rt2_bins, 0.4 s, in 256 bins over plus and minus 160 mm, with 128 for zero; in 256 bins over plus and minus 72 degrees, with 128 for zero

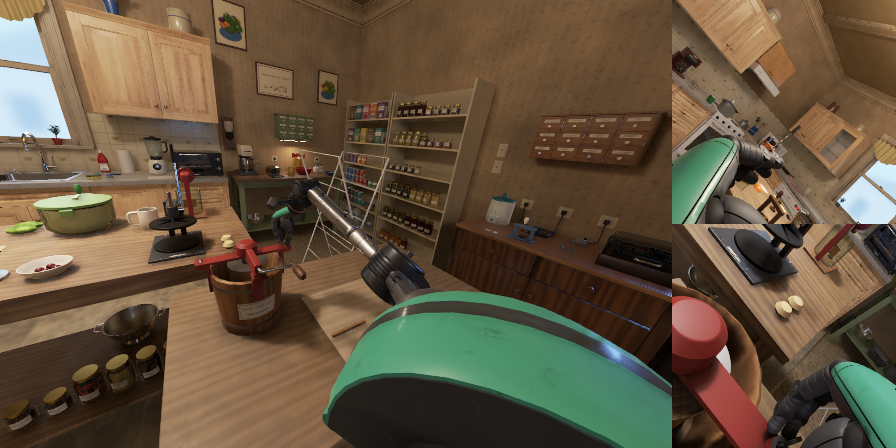R 553 -600 1059, -1 -7 -100, 98 -19 0, 15, tips 15 30 124, 23 59 124, 7 62 125, -10 40 63, -21 39 57. L 530 255 1245, 83 -54 9, -51 -82 -25, 96, tips 15 12 123, 21 -106 124, 4 -106 125, -13 -107 122, -28 -104 102. Base. Head -60 18. Camera 76 -81 1386, 45 -82 -35, -86 -50 7

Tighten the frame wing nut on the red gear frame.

0 127 126 128 141 125 45 254 128 128 128 128 128 128 128 127 128 128 128 126 128 128 127 128 128 128 128 128 128 0 128 128 128 128 128 128 128 128 128 128 128 128 128 128 128 128 128 128 128 128
